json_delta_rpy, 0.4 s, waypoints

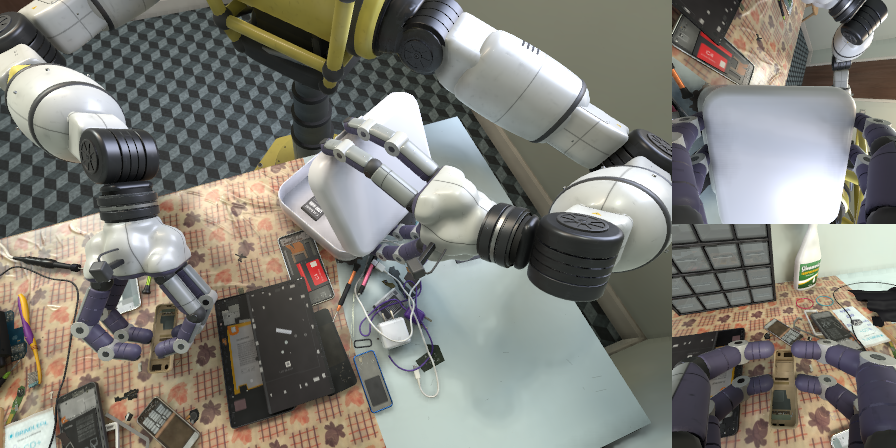R 857 254 73, 65 51 -57, 62 -79 0, 23, tips 29 -26 208, 29 23 206, -29 30 209, -29 -30 209. L 436 419 168, -9 -86 -50, -11 -49 87, 202, tips 29 122 230, 29 -129 226, -29 -130 226, -29 123 229. Camera 743 528 720, -37 -19 -91, -53 85 3

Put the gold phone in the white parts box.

{"right": {"position": {"x": -2.1, "y": -0.1, "z": 27.1}, "rotation": {"roll": -0.2, "pitch": 0.3, "yaw": 0.0}, "thumb": {"thumb_x": 0.0, "thumb_y": -0.4, "thumb_z": 0.0}, "index": {"index_x": 0.0, "index_y": -0.3, "index_z": -0.2}, "middle": {"middle_x": 0.0, "middle_y": -7.4, "middle_z": -2.7}, "ring": {"ring_x": 0.0, "ring_y": 7.3, "ring_z": -2.7}}, "left": {"position": {"x": -0.2, "y": 0.0, "z": 0.2}, "rotation": {"roll": 0.2, "pitch": 0.5, "yaw": 0.1}, "thumb": {"thumb_x": 0.0, "thumb_y": -25.9, "thumb_z": 7.6}, "index": {"index_x": 0.0, "index_y": 34.9, "index_z": 12.0}, "middle": {"middle_x": 0.0, "middle_y": 31.7, "middle_z": 10.7}, "ring": {"ring_x": 0.0, "ring_y": -38.1, "ring_z": 10.1}}}
